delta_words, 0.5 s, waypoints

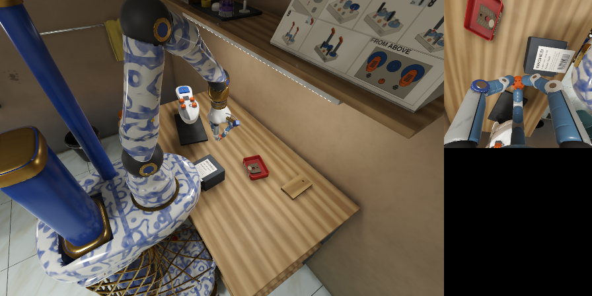R -3 601 657, 2 100 0, -97 2 -24, 17, tips 0 -16 146, 14 8 146, -15 9 146. Base. Camera 807, 1 72 70, 100 -1 0

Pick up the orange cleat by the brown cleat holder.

R left 113 up 62 away 165 ccw 27 close 15t500513493i484491491m516491491 B500500500
